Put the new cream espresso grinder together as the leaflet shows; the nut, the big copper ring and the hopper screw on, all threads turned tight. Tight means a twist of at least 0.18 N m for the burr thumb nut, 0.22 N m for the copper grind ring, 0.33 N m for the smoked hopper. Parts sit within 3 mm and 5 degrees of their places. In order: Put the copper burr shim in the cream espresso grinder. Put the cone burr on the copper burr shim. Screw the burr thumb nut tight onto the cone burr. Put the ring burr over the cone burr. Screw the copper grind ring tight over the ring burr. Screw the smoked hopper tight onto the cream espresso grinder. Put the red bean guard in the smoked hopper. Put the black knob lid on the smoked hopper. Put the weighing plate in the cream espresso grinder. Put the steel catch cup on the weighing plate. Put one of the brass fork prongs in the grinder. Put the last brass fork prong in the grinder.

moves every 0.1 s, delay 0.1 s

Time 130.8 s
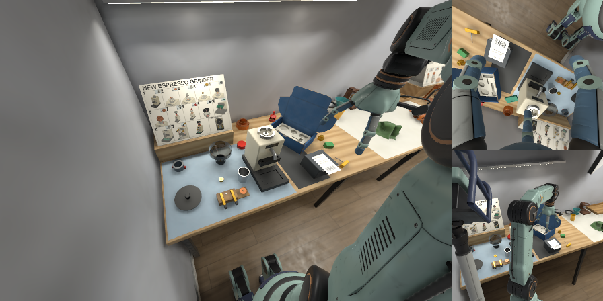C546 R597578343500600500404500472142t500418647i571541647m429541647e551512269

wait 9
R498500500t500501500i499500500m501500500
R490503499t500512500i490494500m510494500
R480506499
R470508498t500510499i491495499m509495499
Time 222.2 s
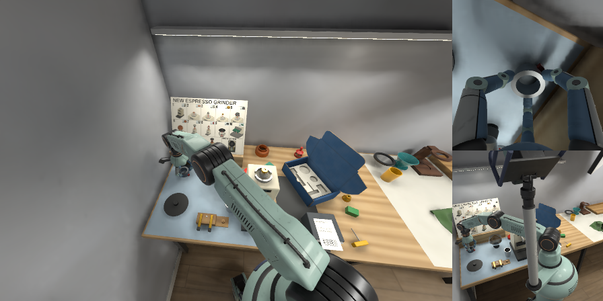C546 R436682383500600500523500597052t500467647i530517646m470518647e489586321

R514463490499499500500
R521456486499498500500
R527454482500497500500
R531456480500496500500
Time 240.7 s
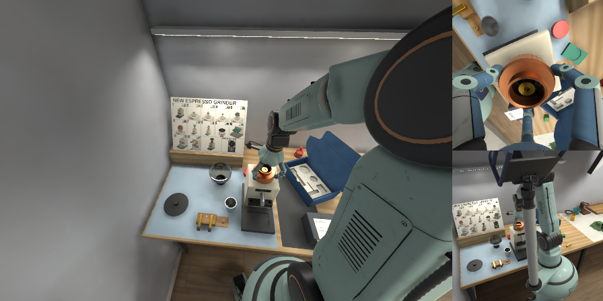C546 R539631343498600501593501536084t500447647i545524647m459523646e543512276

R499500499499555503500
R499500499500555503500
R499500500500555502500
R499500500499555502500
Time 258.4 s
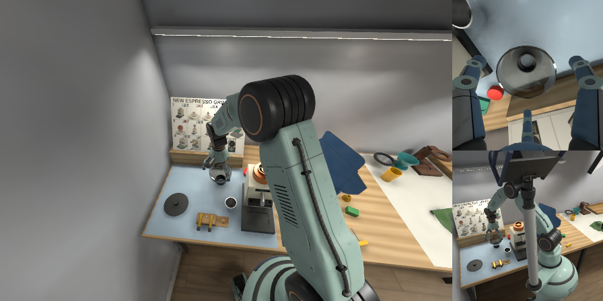C546 R491658369501600500448501585142t500419647i570541647m430540647e519537310

hold
R501504499500500501500t500505500i496497500m504498500
R502509499
R502515499t500504500i496497500m504498500
R502518499501500501500t500503500i496498500m504498500
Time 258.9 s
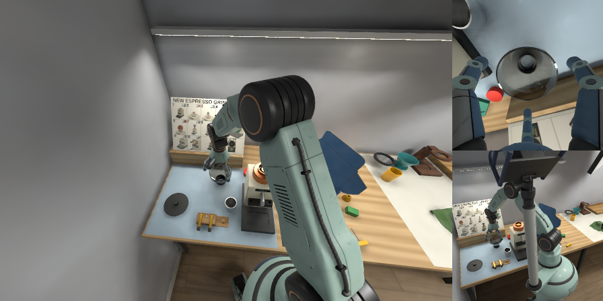C546 R491660368500600500448500586137t500423647i566538647m434538647e519538312

R501516500t500503500i496498500m504498500
R500510500500500500500t500503500i496498500m504498500
Rt500503500i496498500m504498500
R500501500t500503500i496498500m503498500
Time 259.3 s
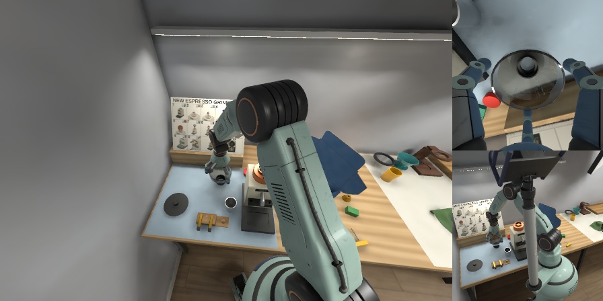C546 R492666368499600500448500585126t500427647i561535647m439536647e518541314

Rt500503500i496498500m503498500
Rt500503500i496498500m503498500
Rt500503500i496498500m504498500
Rt500503500i501500500m504498500
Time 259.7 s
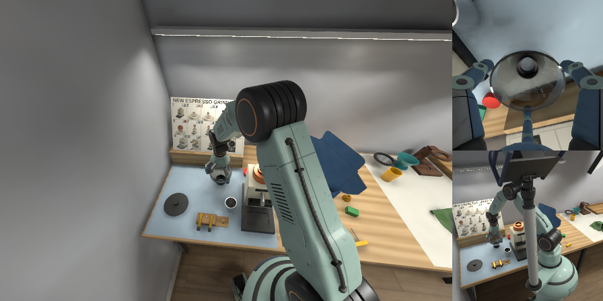C546 R492666368499600500448500585118t500432647i557533647m442533647e518541314

Rt500503500m499501500
Rt500504500m499501500
Rt500502500i493497501m505497501
Rt500505501i488493501m511493501
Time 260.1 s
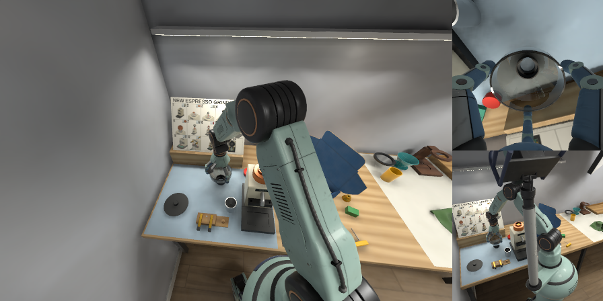C546 R492666368499600500448500585115t500435647i557533647m443533647e518541314

Rt500509501i483490501m516491501
Ri485492501
R500499500m515493501
R500492500
R501482500500499500500
R502467498500498500500
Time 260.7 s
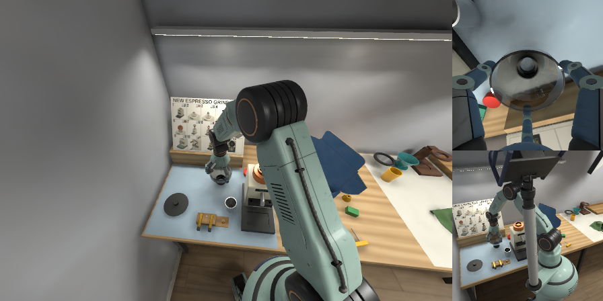C546 R492664368499600500448500585113t500435647i557532647m444532647e519539312

R504455497500496500500
R508447496500493500500
R512445494500492500500
R516446492500492500500
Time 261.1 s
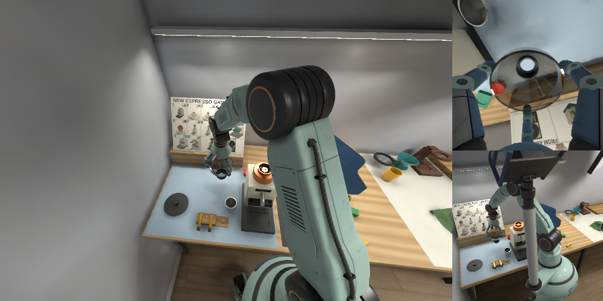C546 R494644367499600500441499581113t500435647i557532647m444532647e525528301

R519447490500491500500
R523449488499491499500
R526450486499491499500
R529454485500492500500
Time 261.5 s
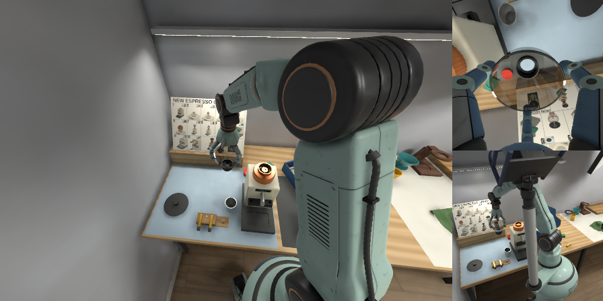C546 R503621362499600500431499573113t500435647i557532647m444532647e533518288

R533456483500491500500
R536459481499491499500
R539463480499491499500
R542469479500491499500
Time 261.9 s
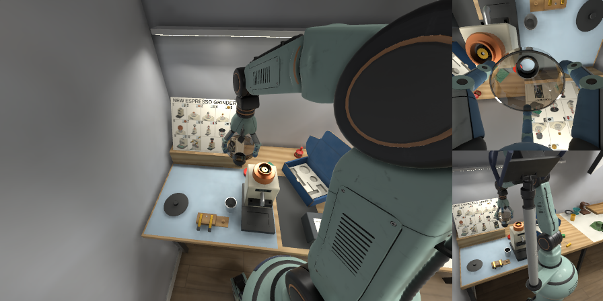C546 R518602354499600500422499563113t500435647i557532647m444532647e541512272

R543475478500492499500i486492501m515494501
R539487480499492499500
R533500483499493499500
R520509490500495499500
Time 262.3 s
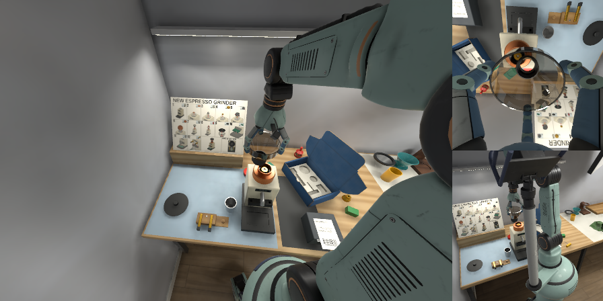C546 R535594345499600500415499552113t500435647i557531647m444532647e544509261

R509511496
R503508499499499500500
hold
hold
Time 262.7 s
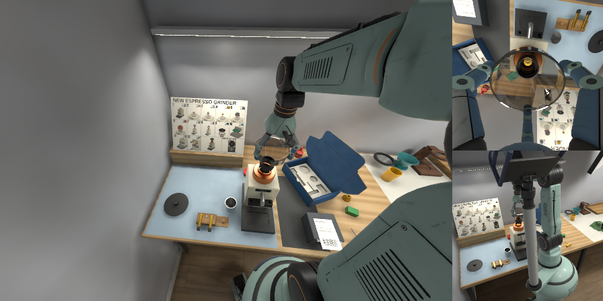C546 R539598343499600500413499549113t500435647i557531647m444532647e544509260

hold
hold
R499500501501500499500
R498501501
R498503500501500500500
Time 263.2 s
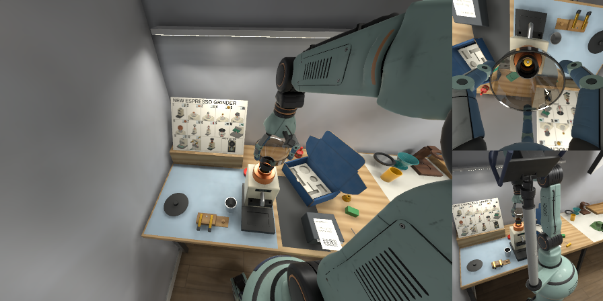C546 R539598343500600500413500549113t500435647i557531647m444532647e544509260

R500504500
R500504500
R500504501
R500504500
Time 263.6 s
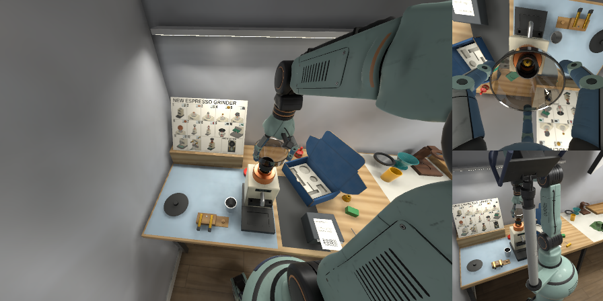C546 R538600344500600501413499549113t500435647i557531647m444532647e544509261

R500505500
R500505500
R500504500
R500504500
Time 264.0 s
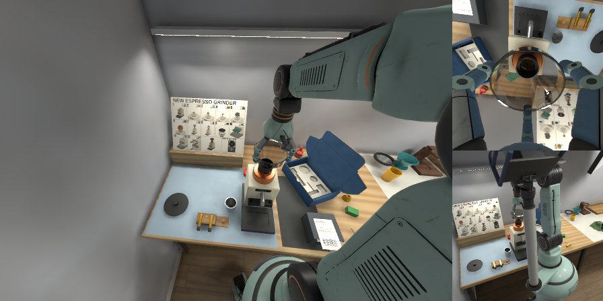C546 R538602344500600501413499549113t500435647i557531647m444532647e544509261

R500504500
hold
hold
R500500500500514500500t500510501i484492501
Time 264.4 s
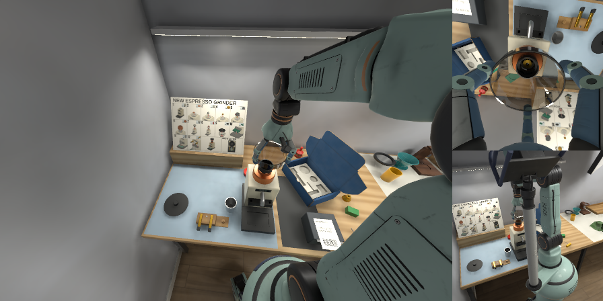C546 R538603344500600501413499549113t500435647i557531647m444532647e544509262

R500500500501529501500m515493501
R500500500501541501500i483492501
R500500500500549501500
R500501500500552501500m515492501
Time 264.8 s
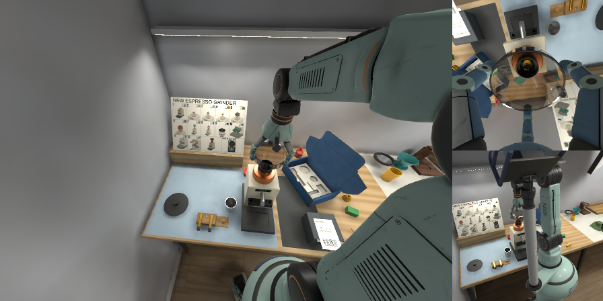C546 R538603344500600501445499583113t500435647i557531647m444532647e544509262

R501501500501553501500
R501500500501554501500
R500500500500550501500
R500501500500535501500
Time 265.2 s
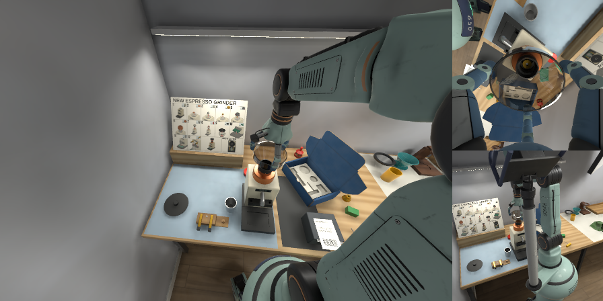C546 R539603344500600501522499598113t500435647i557531647m445532647e544509262

R500501500501519500500
R500500500501512500500
R500500500501510501500
R500501500501508501500
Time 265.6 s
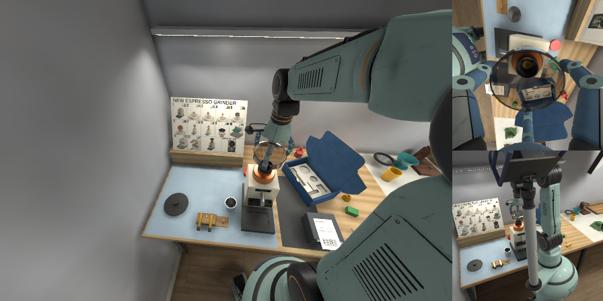C546 R539603344500600501549499587113t500435647i558530647m445533647e544509262

R500500500500506500500t501511501i482494501m514491501
R500500500500505500500
R500501501501505500500t501510501i480496501m512488501
R500500500500499500500
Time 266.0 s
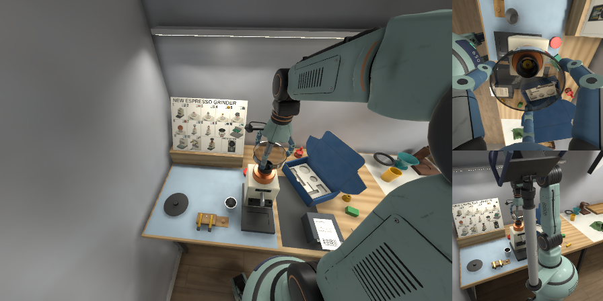C546 R539603343500600500554500584113t500435647i559529647m446534647e544509262

Rt501511500i479498500m511487500
hold
hold
Rt501510501i481496501
Rt501505501i490498501m507494501
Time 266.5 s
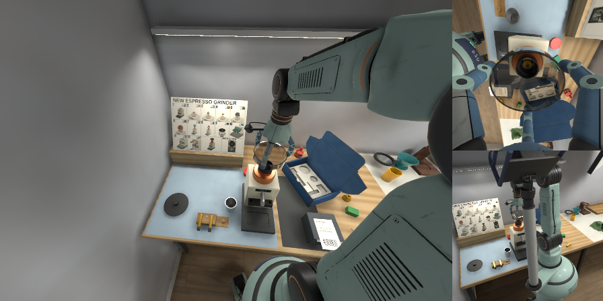C546 R539603343500600500552500585114t500435647i558530647m444533647e544510262

Rt500499500i499500500m500500501
Rt500498500i502501500m498501500
Rt500496500i503502500m496502500
Rt500490500i508506500m491505500
Rt500487500i513511500m488506500
Ri508507500
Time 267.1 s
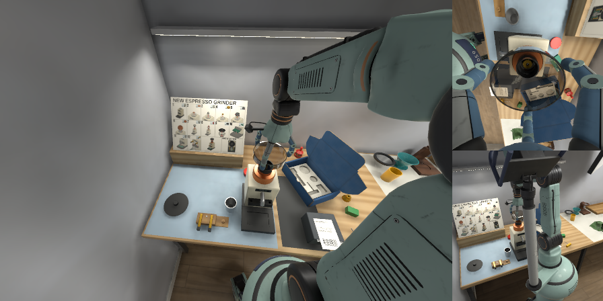C546 R539603343500600500553500585131t500426647i565535647m437538647e544509262

hold
Rm499500500
Ri499500500
hold
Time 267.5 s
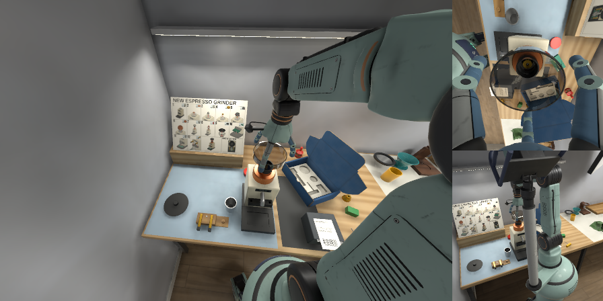C546 R539603343500600500553500585142t500419647i570540647m430540647e544509262

R500499500
R500497500
R500495500
R500493500
R500490500
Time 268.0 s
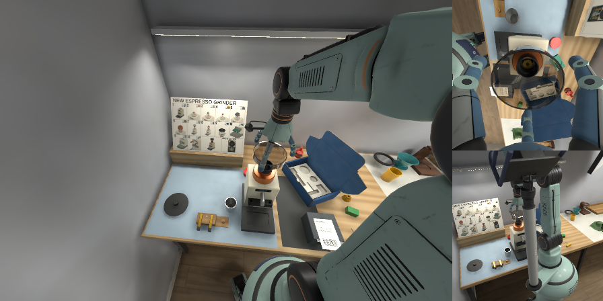C546 R539602343500600500553500585142t500419647i570540647m430540647e544509261

R500489500
R500491500
R500494500
hold
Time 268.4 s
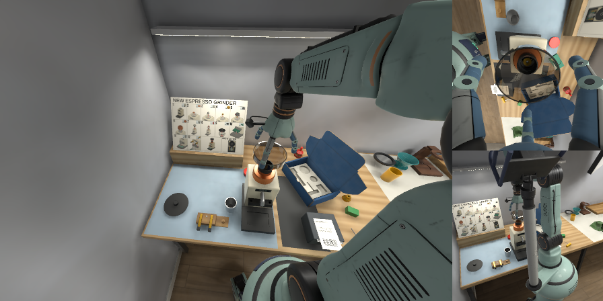C546 R539598343500600500553500585142t500419647i570540647m430540647e544509260

hold
hold
R501493502500499499500t500511500i490494500m510494500
R503485505
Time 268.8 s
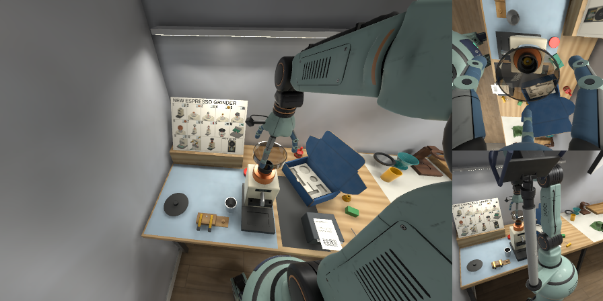C546 R539596344501600500553499585138t500423647i567538647m433539647e544509260

R510481516500498498500t500510499i491495499m509495499
R518481529500497496500t500506499i491495499m508495499
R525489542500495495500t500505500i490495500m509494500
R531499549500495494500t500505500i489494500m510494500
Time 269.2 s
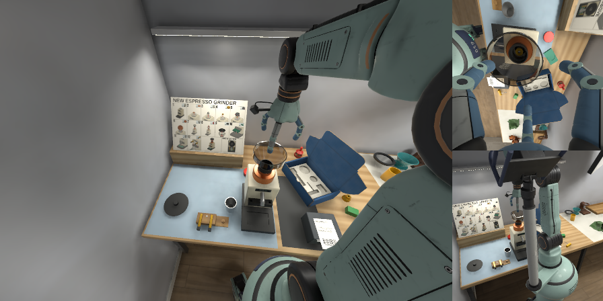C546 R546589355505600500549497587110t500434647i554531646m446531647e544511270

R533509550500495494500t500507500i489494500m511494500
R533515549501494494500t500508500i490494500m510494500
R534520548501494493500t500508500i490494500m510494500
R534524546500494493500t500508500i490494500m510494500
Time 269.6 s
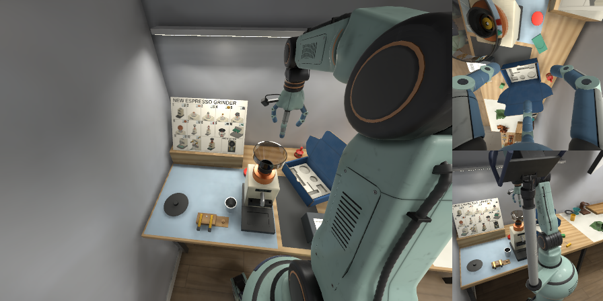C546 R561594376514599500541494591085t500444647i541524647m458524647e546518290

R534528545500494493500t500509500i490494500m511494500
R534531543500494493500t500509500i490494500m511494500
R533534539500495493500t500511500i490494500m511494500
R533537537500495493500t500512500i489494500m511494500
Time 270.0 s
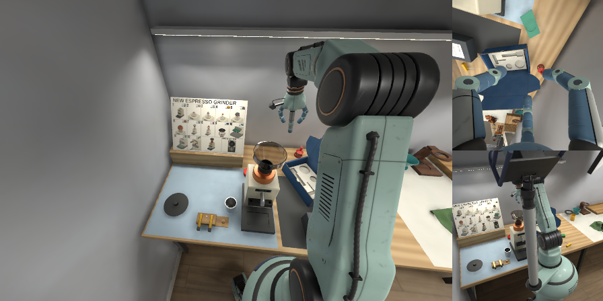C546 R576607395523597500532492594058t500455647i529517647m471517647e551531310

R533539536500494493500t500512500i491495500m506497500
R533542533500494494500t500513500i495497500m505497500
R532544530500494494500t500513500i497498500m503498500
R532546527500494493500t500502499i496498499m505497499
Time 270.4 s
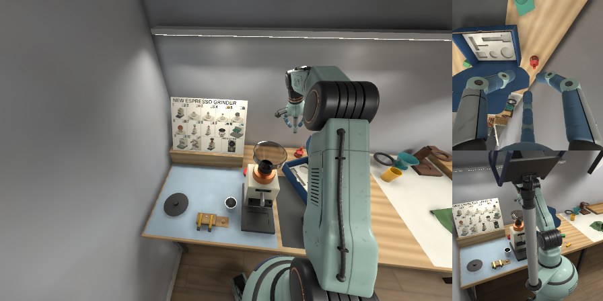C546 R591625409531595501524491597035t500472647i521512647m479512647e556547324

R531549523500494493500t500504498i492495497m509495497
R530551520499495494500t500503499i498499499m502499499
R529553516499496495500t500508499i495497498m505497498
R528553512500496495500t500510497i492495496m508495496
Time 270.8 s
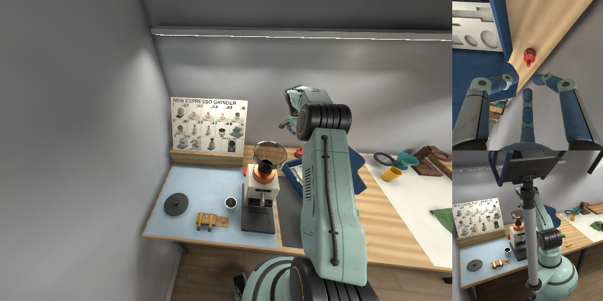C546 R604647417539592501516492598024t500477645i516509645m484509645e562566334

R524546508t500500501i504502501m496502501
R518538504i507504503m493504503
R512527502500499499500
R507516501
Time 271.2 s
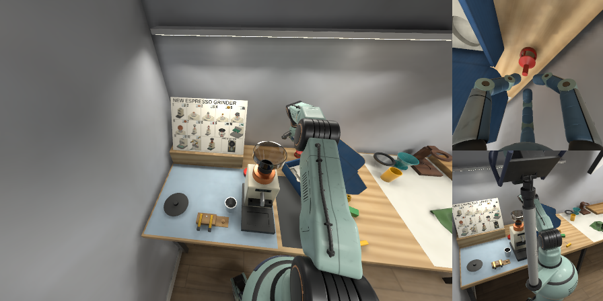C546 R613663420542591502513492599027t500477646i519511646m481511646e566579338

R503508500
R501502500
hold
hold
R504504499501500500500
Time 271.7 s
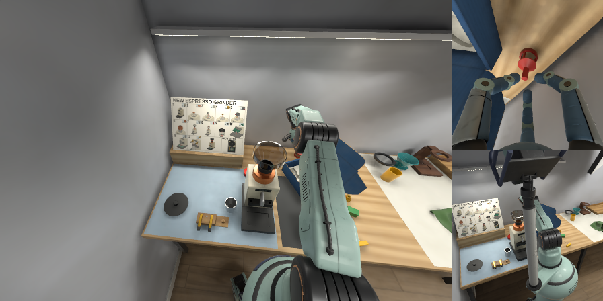C546 R614665420542591502513492599029t500477646i520511647m480511647e566580338

R508508499
R512514498
R513518498
R510516500
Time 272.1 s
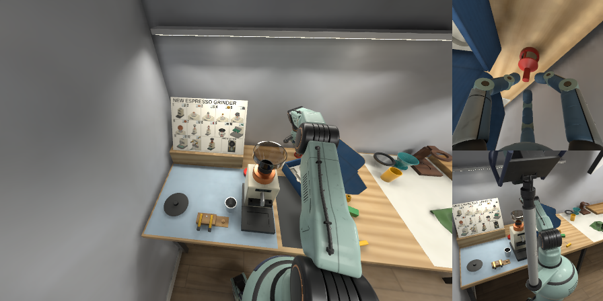C546 R618670419542591503513491599029t500477646i520511647m480511647e569583339

R506510500
R503506500
hold
hold
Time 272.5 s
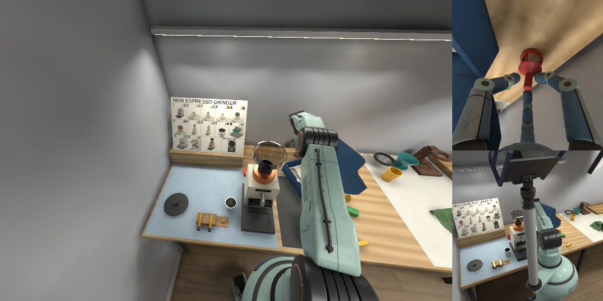C546 R620674419542591503513491599029t500477646i520511647m480511647e570586339

hold
Rt500505500i496498500m505497500
hold
Rt500505500i495498500m505497500
Rt500505500i495497500m505497500
